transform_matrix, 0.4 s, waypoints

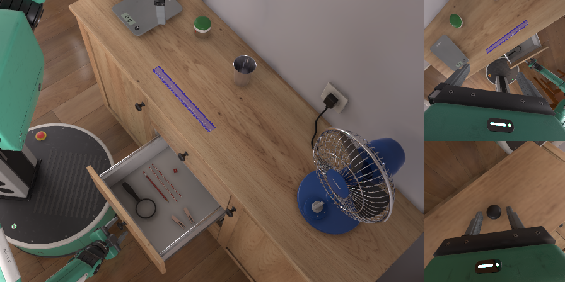R 367 -204 91, 31 77 -56, -62 61 50, 56. L 507 230 838, 0 0 -100, 0 -100 0, 110. Camera 654 -589 1714, 2 44 -90, 99 9 6
right matrix: -0.725 -0.617 0.307 0.367 -0.188 0.606 0.773 -0.204 -0.663 0.502 -0.555 0.091; gripper: 0.056
left matrix: 1.000 0.001 -0.002 0.507 0.001 -1.000 0.000 0.230 -0.002 0.000 -1.000 0.838; gripper: 0.110

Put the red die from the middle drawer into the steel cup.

right matrix: -0.740 -0.613 0.278 0.358 -0.303 0.672 0.676 -0.225 -0.601 0.416 -0.683 0.141
left matrix: 1.000 0.001 -0.001 0.507 0.001 -1.000 0.000 0.231 -0.001 0.000 -1.000 0.838
